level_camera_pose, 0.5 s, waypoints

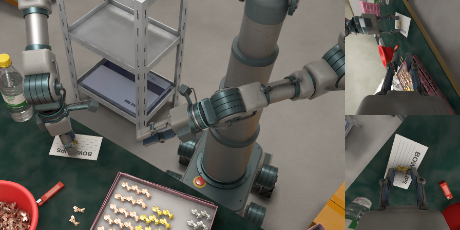R -219 915 648, 16 99 4, 28 0 -96, 41. L -19 830 609, -85 53 -6, 53 85 4, 18. Camera 936, 4 77 64, 100 -6 0
R445729412516599504528500404041 L495707402415553494553585504018

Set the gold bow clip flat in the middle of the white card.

R448712414515599503528499404041 L495708402416553494553585505018
